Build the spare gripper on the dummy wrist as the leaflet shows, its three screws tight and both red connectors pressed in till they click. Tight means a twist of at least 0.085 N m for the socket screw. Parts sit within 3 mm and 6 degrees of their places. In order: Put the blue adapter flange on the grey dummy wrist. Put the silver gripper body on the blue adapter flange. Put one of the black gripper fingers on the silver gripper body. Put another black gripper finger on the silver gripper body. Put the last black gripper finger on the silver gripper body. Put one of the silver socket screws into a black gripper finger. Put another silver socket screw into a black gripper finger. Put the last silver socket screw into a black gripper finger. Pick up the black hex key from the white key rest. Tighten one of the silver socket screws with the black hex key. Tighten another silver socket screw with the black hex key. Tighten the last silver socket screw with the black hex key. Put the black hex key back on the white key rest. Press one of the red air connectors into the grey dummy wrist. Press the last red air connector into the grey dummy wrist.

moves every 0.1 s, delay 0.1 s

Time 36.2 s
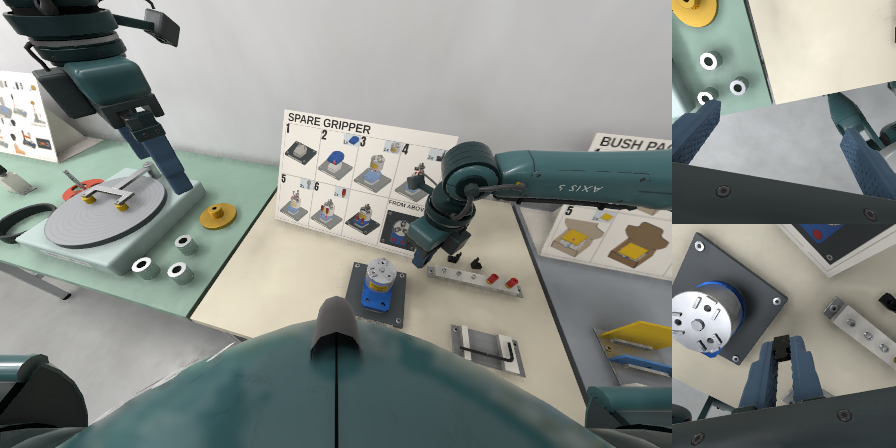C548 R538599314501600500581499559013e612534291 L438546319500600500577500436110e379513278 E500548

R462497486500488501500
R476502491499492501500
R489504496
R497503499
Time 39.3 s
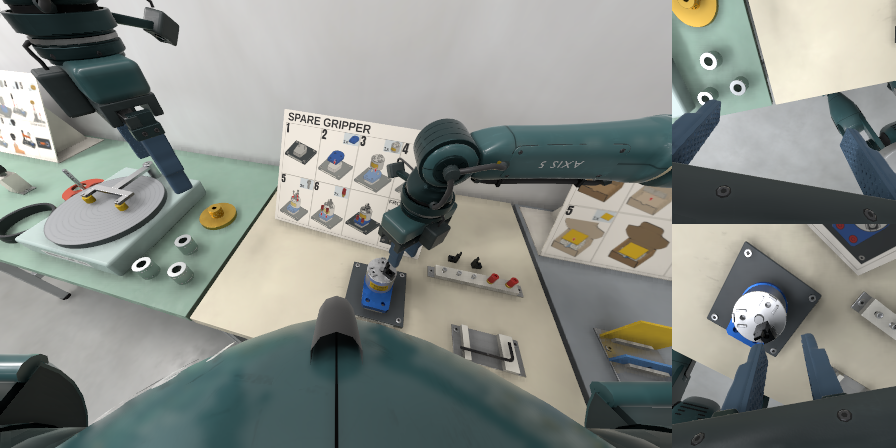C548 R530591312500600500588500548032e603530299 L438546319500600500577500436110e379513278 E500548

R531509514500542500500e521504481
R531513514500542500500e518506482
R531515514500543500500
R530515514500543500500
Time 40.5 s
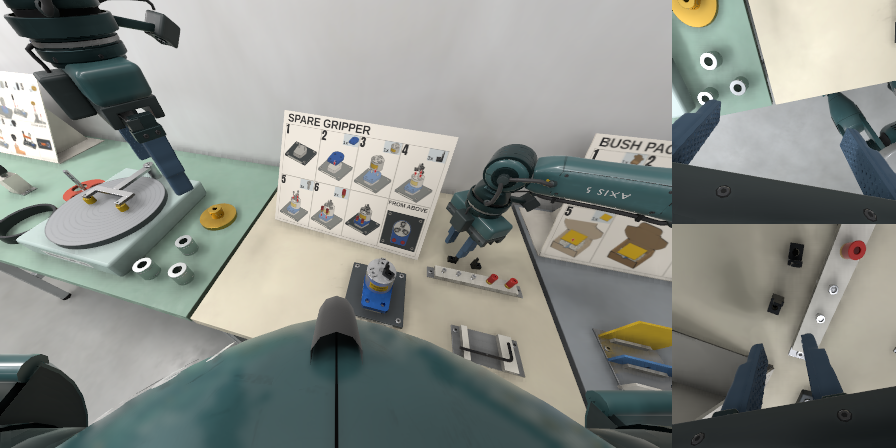C548 R568609330500600499522499403032e621538280 L438546319500600500577500436110e379513279 E500548

R513511506500517500500
R506507503500508500500
hold
hold
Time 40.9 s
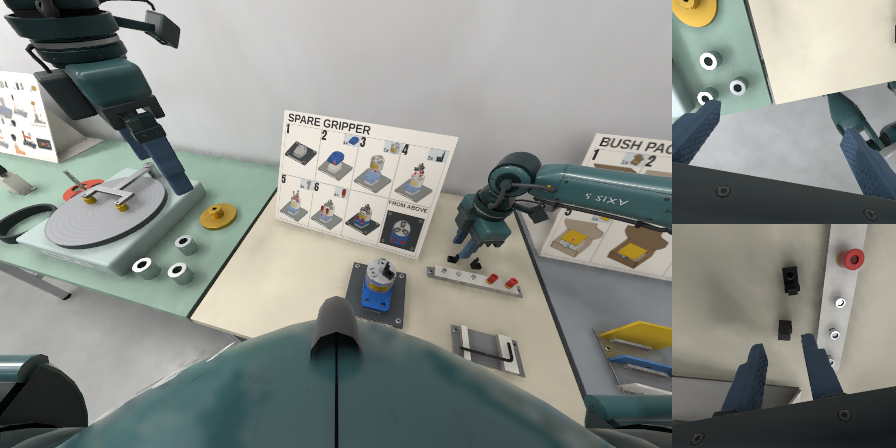C548 R573613332500600500500500400032e622540278 L438547318500600500577500436110e379513278 E500548

hold
R499505500
R499511499500501500500
R499519499
R499523500
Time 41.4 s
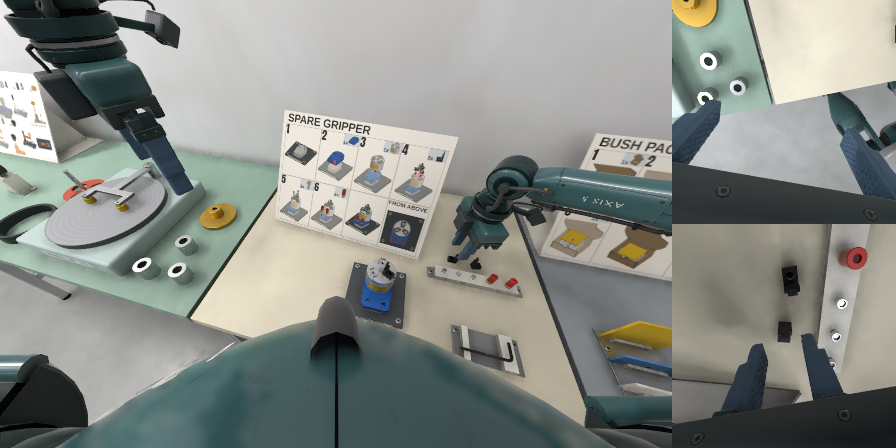C548 R573615332500600500499500400032e622540278 L438546319500600500577500436110e379513278 E500548

R500521500
R500515500
R500507500
hold
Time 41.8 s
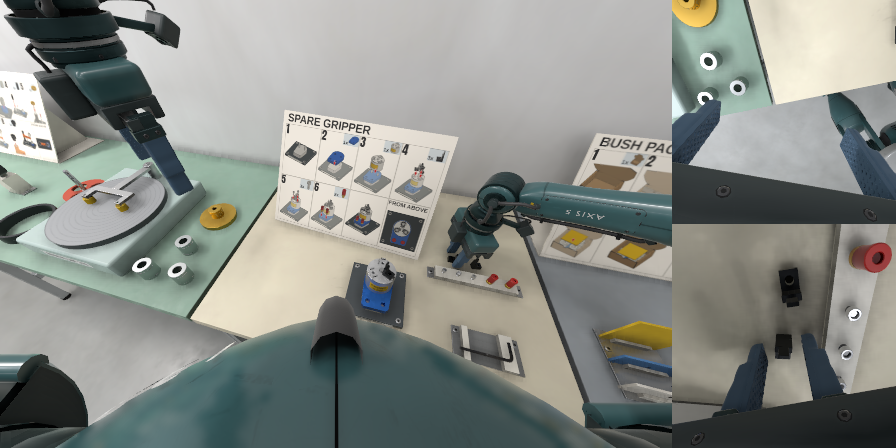C548 R572623332500600500499500400032e621543280 L438546319500600500577500436110e379513278 E500548

R500500500
hold
R500500500500500499468
hold
R500500500500500500500
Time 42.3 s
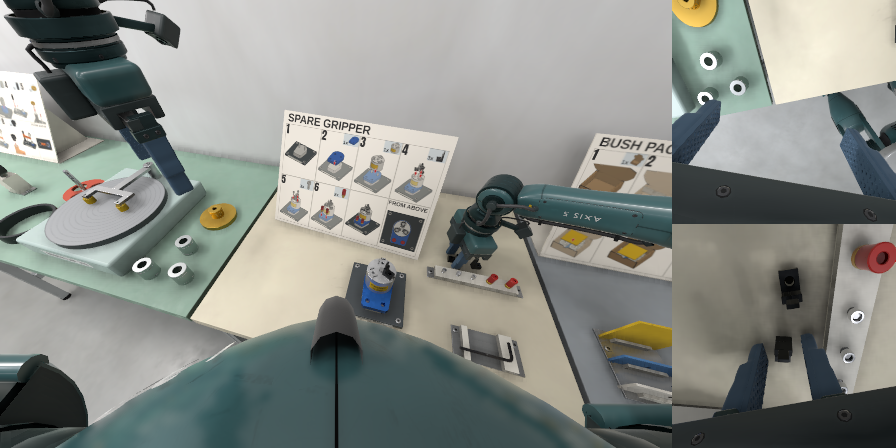C548 R573624332500600500499500400027e621544280 L438546319500600500577500436110e379513279 E500548

R500500500
hold
hold
R500499500
R499496500
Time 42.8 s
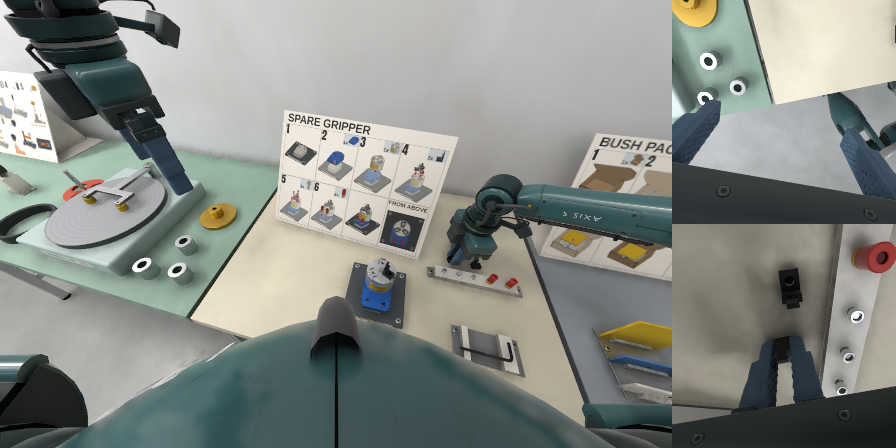C548 R573624332500600500499500400013e621543280 L438546319500600500577500436110e379513278 E500548

R498490499
R492482497500499500500
R484475494500497500500e499488503
R473472490500496500500
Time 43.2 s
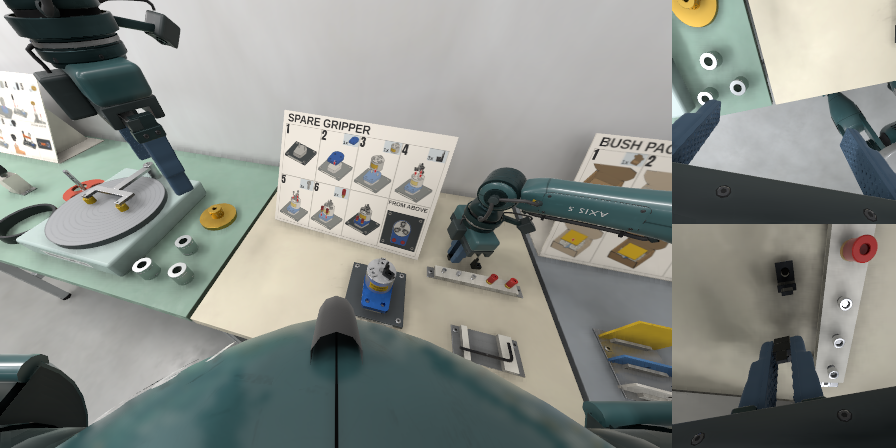C548 R570619331500600500500500400013e621542280 L438546319500600500577500436110e379513278 E500548

R464471486500495500500
R459471485500494500500
R457471484499494500500
R457471484499494500500
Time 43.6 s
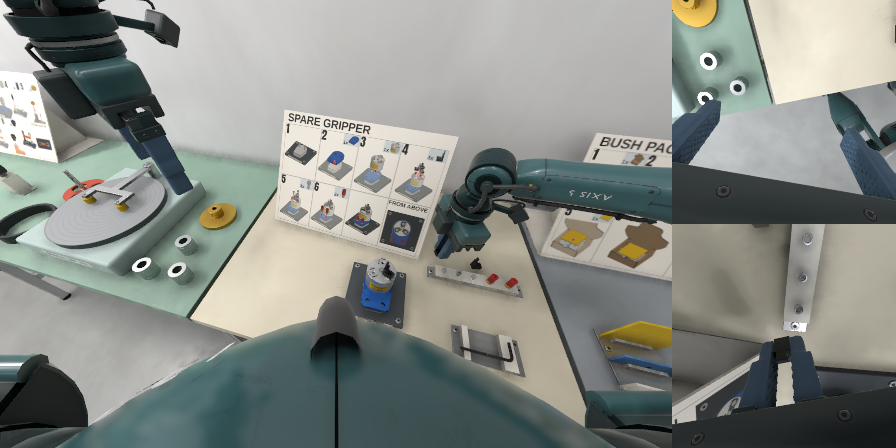C548 R555606325500600501508501400013e618537284 L438546319500600500577500436110e379513279 E500548

R457471484500494500500
R458472484500494501500
R457474483499494501500e473484524
R455480483499493500500
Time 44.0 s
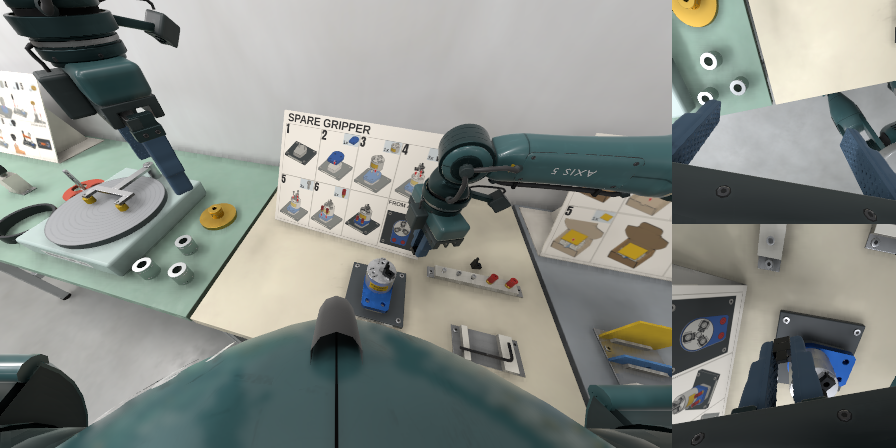C548 R538594319500600500516500401013e610533293 L438546319500600500577500436110e379513279 E500548

R454488483500493500500
R460498485500494501500
R469508488500496501500
R482516493
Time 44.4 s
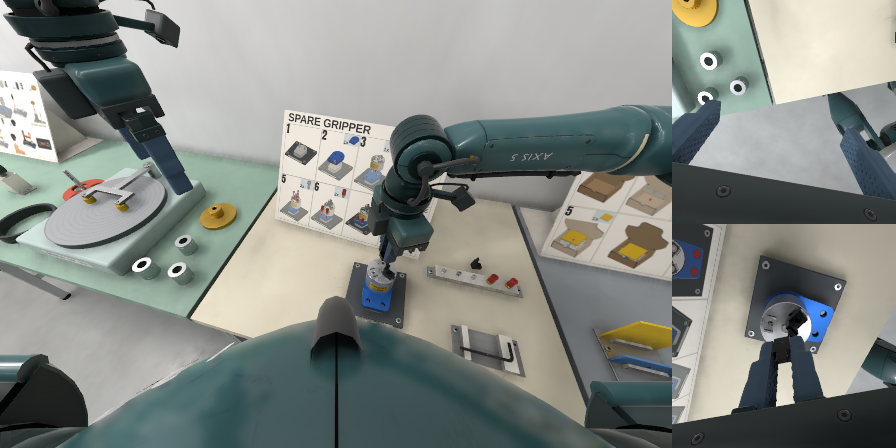C548 R520591312500600500525500403013e597529304 L438546319500600500577500436110e379513279 E500548

R492520497500499500500
R498517499
R500512500
hold
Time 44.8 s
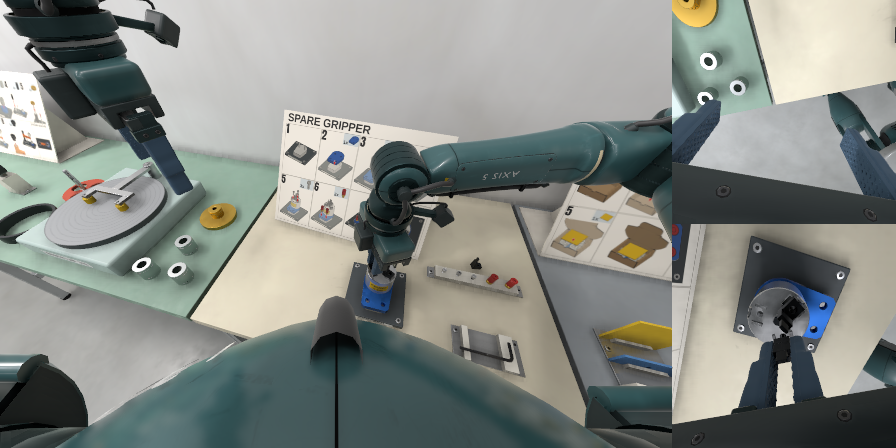C548 R517598310500600500526500404013e591532307 L438546319500600500577500436110e379513278 E500548

R501502500
hold
hold
R502502501499499500500
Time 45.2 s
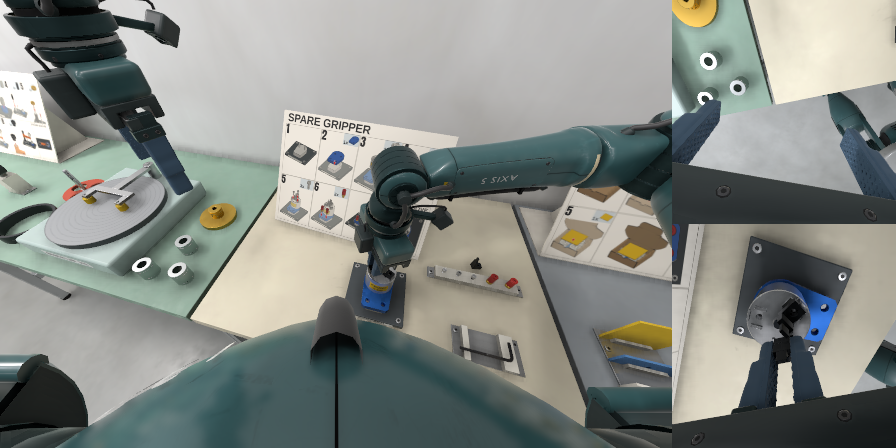C548 R517599311500600500526500404013e592533307 L438546319500600500577500436110e379513278 E500548

R503504502
R503507502
R501507501
R500504500
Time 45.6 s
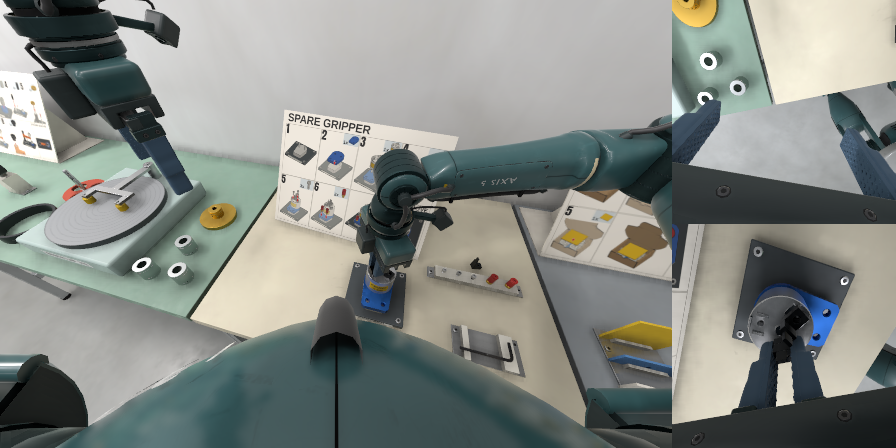C548 R518601311500600499527499404013e592534307 L438546319500600500577500436110e379513278 E500548

hold
hold
R500500500500500500510
R500501500500500500509
hold
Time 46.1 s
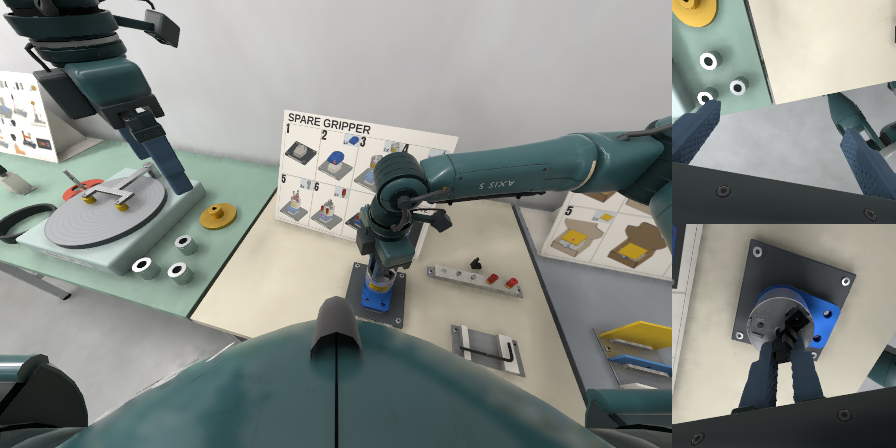C548 R518601311500600499527499404015e592535307 L438546319500600500577500436110e379513278 E500548

hold
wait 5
R500495500
R500489500
R501481500500501500500e501486498
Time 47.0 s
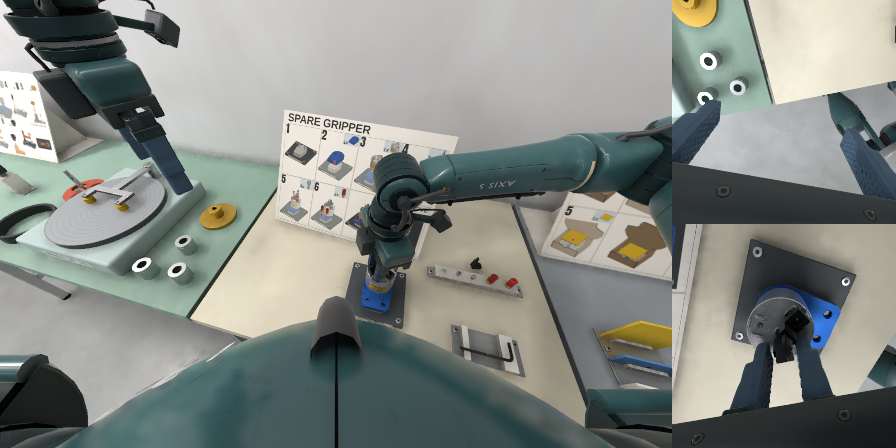C548 R518601311500600499527499404022e592535307 L438546319500600500577500436110e379513278 E500548

R504476500500505499510
R510479502500515499500
R518486504500526500500
R525494507500536500500
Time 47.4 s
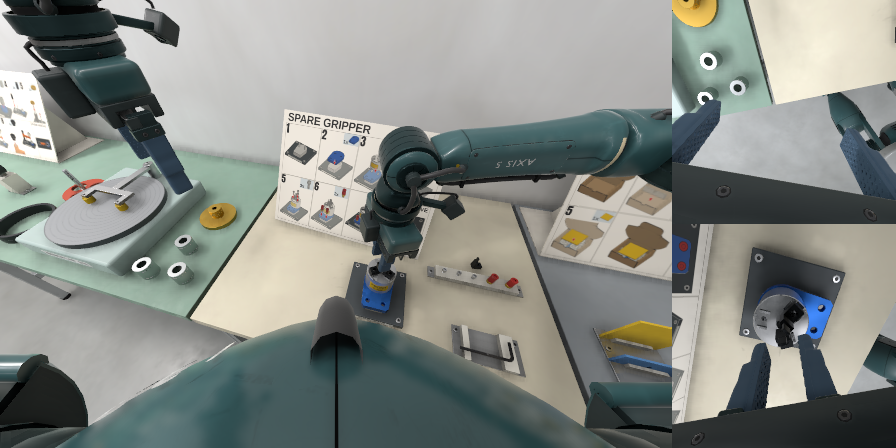C548 R520592311501600499518499402031e594529305 L438546319500600500577500436110e379513279 E500548

R529499507500542500500
R530502507500545500500
R531503507500545500500
R531506507500545500500e522502480
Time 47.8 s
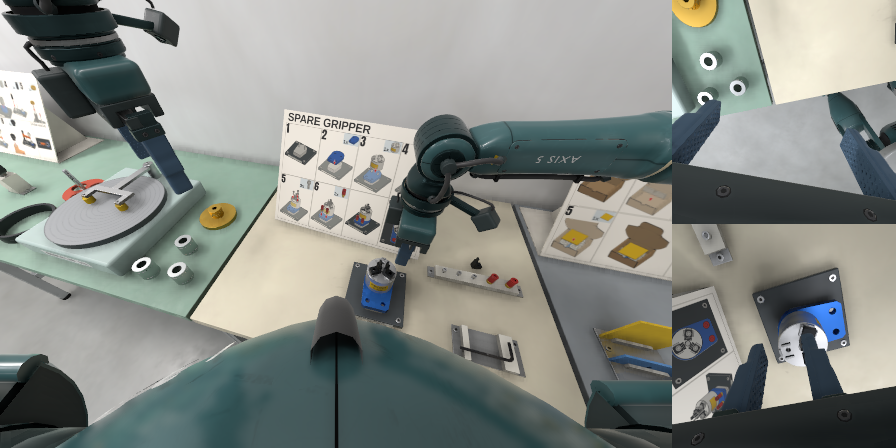C548 R531591314500600499461500408032e604529298 L438546319500600500577500436110e379513278 E500548

R530508507500544500500e520500480
R530510507500544499500
R530511507500545500500
R531512507500545500500
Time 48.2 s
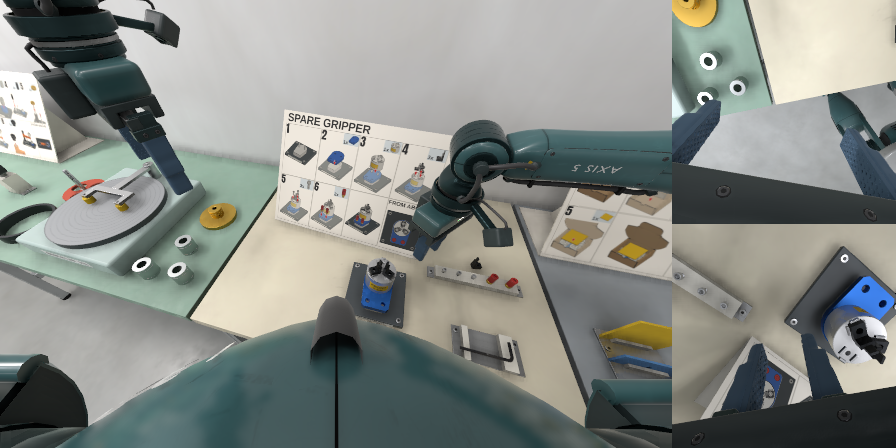C548 R544594317500600499413500450032e613530290 L438546319500600500577500436110e379513279 E500548

R531512508500545500500
R531512507500545499500
R530512507500544499500
R530512507500544500500e511504482
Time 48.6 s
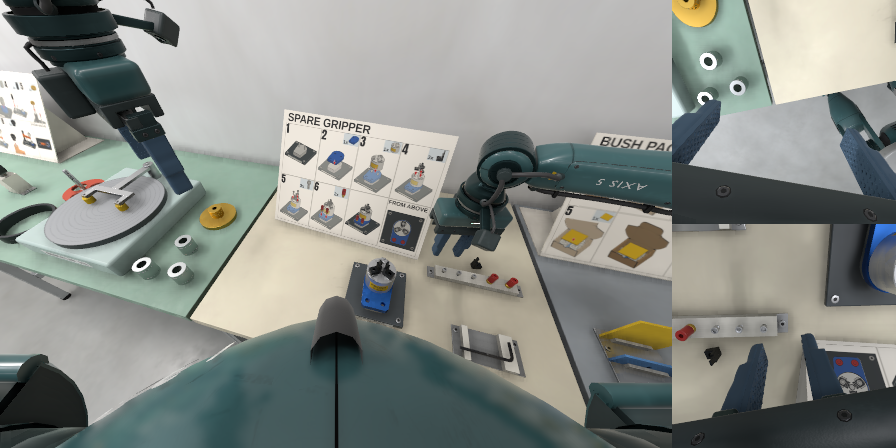C548 R557599320500600499401500513032e620534281 L438546319500600500577500436110e379513278 E500548

R531511508501545500500e510501482
R531511508501545500500
R530511507500544500500
R530512507500545500500
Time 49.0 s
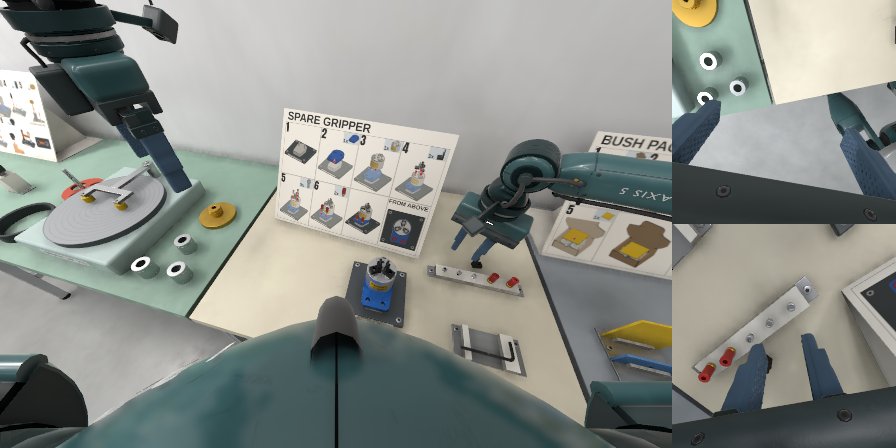C548 R569603323500600500429500570032e625535274 L438545319500600500577500436110e380512279 E500548

R530511507500544500500
R528512506500541500500
R524512506500536500500
R517511504500525500500
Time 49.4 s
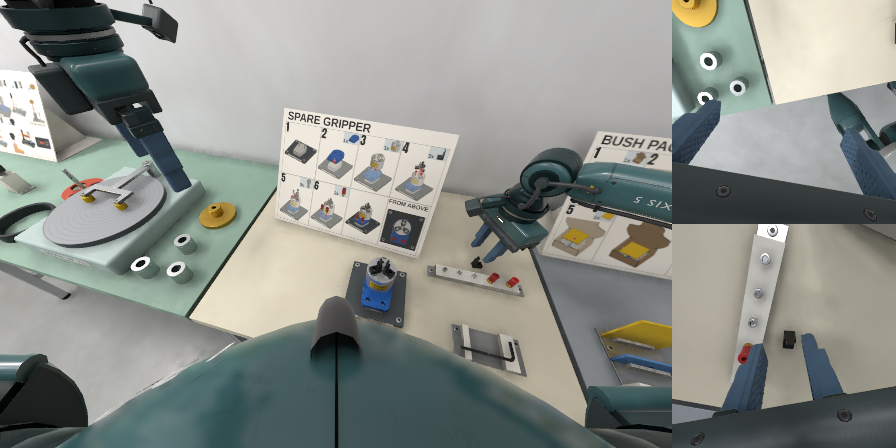C548 R582608326500600500484500599032e627537268 L438545319500600500577500436110e380512279 E500548

R510509502500514500500e501499499
hold
hold
hold
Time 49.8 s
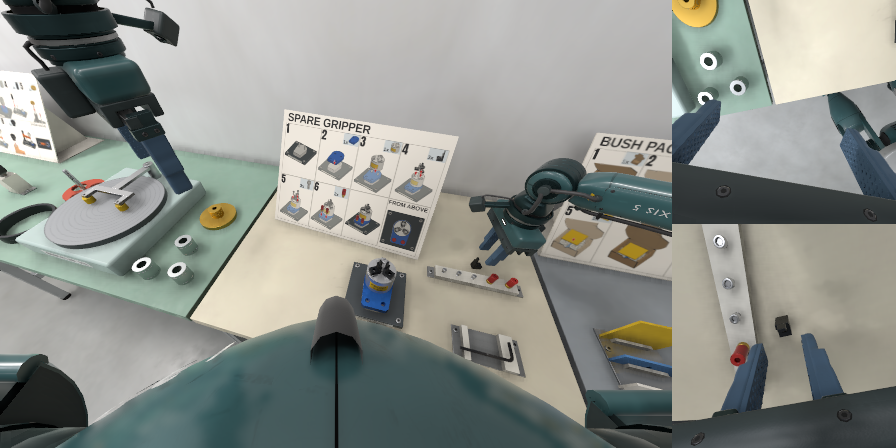C548 R587613327500600500509500600032e628538267 L438546318500600500577500436110e379513279 E500548

R500500500500500500500
hold
R499505501
R498511501
R498518501
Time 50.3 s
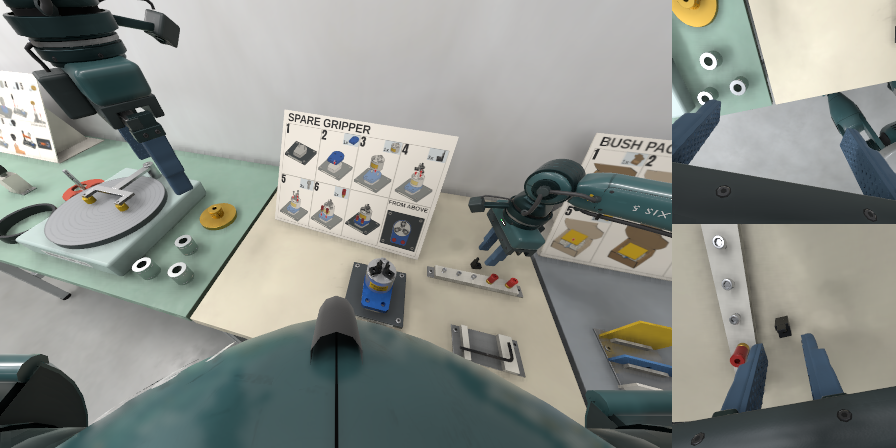C548 R586613328500600500509500600032e627539267 L438546319500600500577500436110e379513279 E500548

R499522500
R499520500
R500515500
R500508500
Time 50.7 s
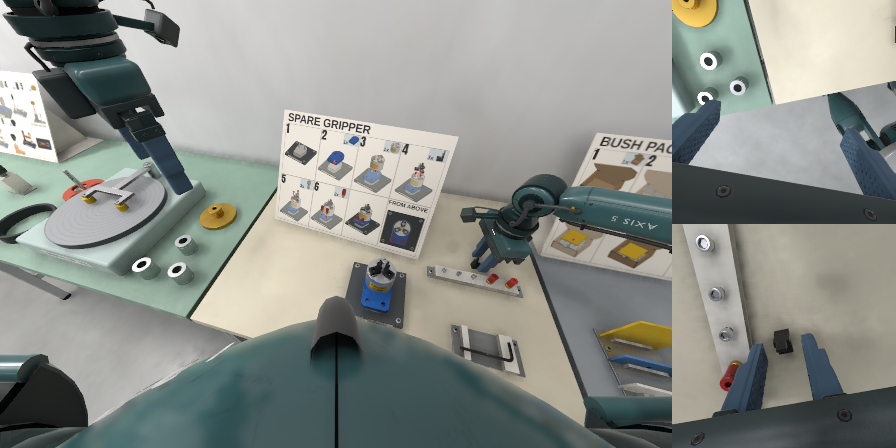C548 R586621328500600500509500600032e626541270 L438546319500600500577500436110e379513278 E500548

hold
hold
hold
R500500500501500500468
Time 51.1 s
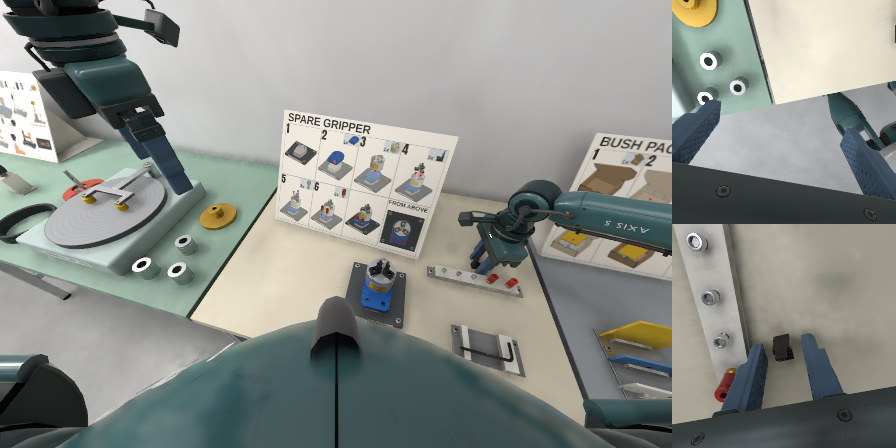C548 R586624328500600500509500600032e626541270 L438546319500600500577500436110e379513278 E500548

hold
R500500500500500500500
hold
hold
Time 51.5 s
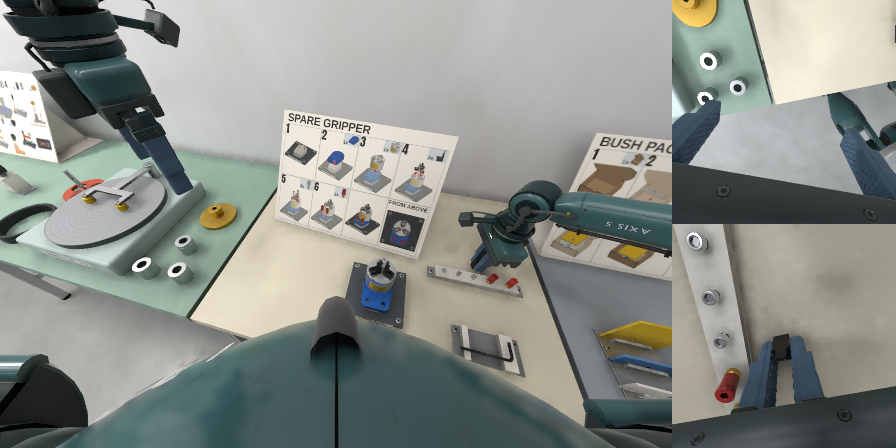C548 R586624328500600500509500600014e626541270 L438546319500600500577500436110e379513279 E500548

hold
R500499500
R500495500
R498490500500499500500
R490482498500494500500
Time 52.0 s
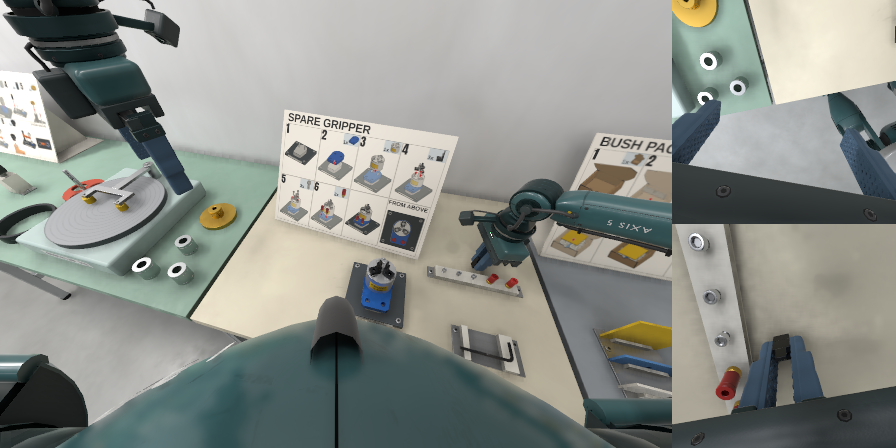C548 R586622328500600500509500600013e626541270 L438546319500600500577500436110e379513278 E500548

R480475496500487500500
R467473494500479500500
R457474493500473500500e491490518 Le500500500
R453476492499470499500
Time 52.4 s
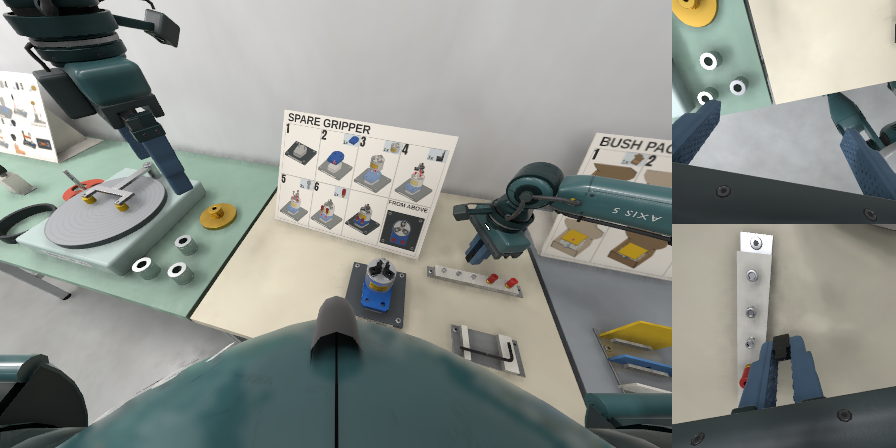C548 R576612326500600501487499599013e626539271 L438546319500600500577500436110e379513279 E500548

R452476492499469499500
R451477492500469500500
R451477491500469501500
R451477491500469501500
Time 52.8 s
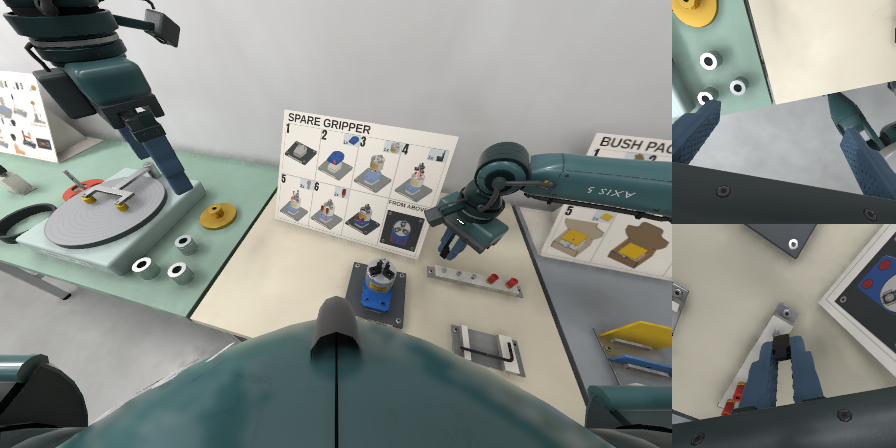C548 R556602322500600500445500583013e620535282 L438546319500600500577500436110e379513279 E500548

R451477491500469500500e472485531
R451478492500469500500
R452481492500469500500
R458489493500473500500
